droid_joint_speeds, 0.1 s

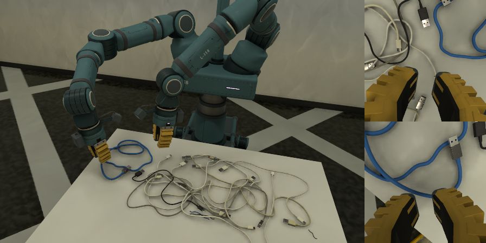R joints 42 80 66 64 -80 80 -126, 661 -280 64, -6 16 -99, 56 83 10, 19. L joints -16 64 12 84 -45 39 3, 589 -103 106, 13 -11 -99, -82 -57 -5, 20. Torso joints 102. Camera 1243 102 611, -83 -18 -53, -23 97 3

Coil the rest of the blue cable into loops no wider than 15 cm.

[0.19, -0.10, 0.07, -0.06, 0.22, 0.13, -0.43, 0.80, 0.00, 0.01, 0.00, -0.02, 0.00, 0.01, -0.01, 0.79, 0.000]
